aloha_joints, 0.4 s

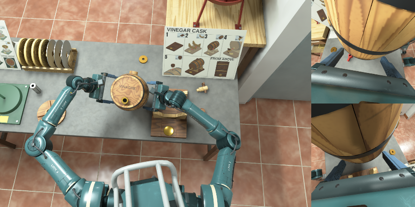R joints 68 20 -58 92 -111 66 -30, 551 53 208, 34 65 -68, 93 -11 35, 110. L joints 88 53 -84 78 -54 66 -88, 569 216 211, 18 -70 -70, -93 12 -36, 110. Torso joints 416. Base. Camera 66 -12 1377, 35 2 -93, 5 -100 0
[1.538, 0.932, -1.470, 1.362, -0.948, 1.157, -1.537, 1.00, 1.189, 0.350, -1.018, 1.599, -1.930, 1.149, -0.530, 1.00, 0.416, 0.000, 0.000, 0.000]

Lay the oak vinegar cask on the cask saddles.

[1.490, 0.938, -1.445, 1.602, -1.091, 0.799, -1.525, 1.00, 1.111, 0.516, -0.984, 1.770, -2.056, 0.970, -0.688, 1.00, 0.417, 0.000, 0.000, 0.000]
